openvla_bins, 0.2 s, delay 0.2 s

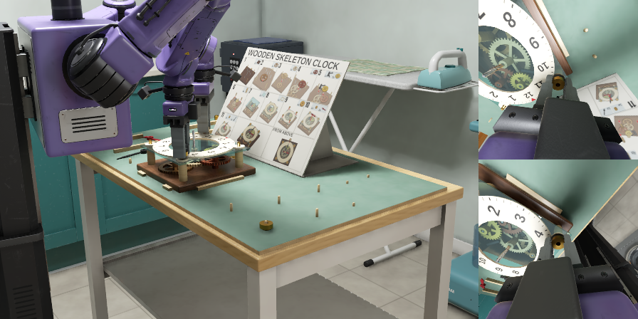R -133 -20 1420, 2 95 30, -20 30 -93, 24. L -93 -88 1632, 3 95 30, 9 -30 95, 24. Base. Camera 501, -2 -95 -30

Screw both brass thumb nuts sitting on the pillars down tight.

127 128 128 129 129 130 49 128 128 128 128 128 127 49 128 128 128
